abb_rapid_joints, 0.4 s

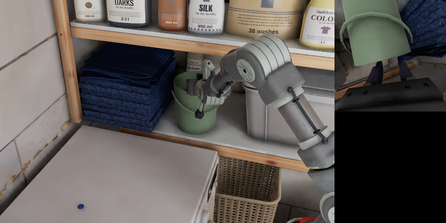R joints 67 41 -24 101 29 -27 0, 16 -702 210, -26 -90 -34, 95 -30 7, 42. Torso joints 132. Camera 658 359 872, -38 -76 -53, -89 45 0
MoveAbsJ [67.1,40.8,-24.4,101.2,28.7,-27.2,0.4], vmax, fine, tool0;
g_MoveTo 42.1;
Set_torso [131.8];

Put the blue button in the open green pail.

MoveAbsJ [66.1,40.1,-24.9,101.5,29.2,-26.1,-0.5], vmax, fine, tool0;
